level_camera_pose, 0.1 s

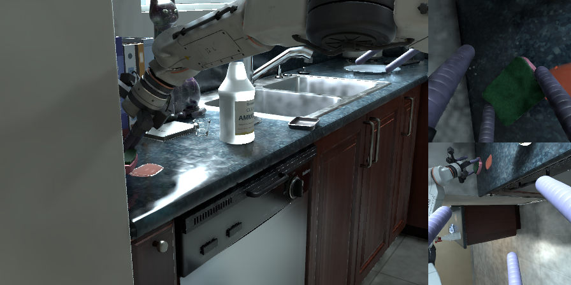R 362 119 1130, -83 50 -26, -4 41 91, 116. L -215 280 927, -61 78 11, 55 31 78, 85. Camera 349, -1 28 96, 100 2 0
R591530532417550474496541591116 L446570482439578511555531578085

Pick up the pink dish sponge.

R591530533 L458570484442579521566531569085
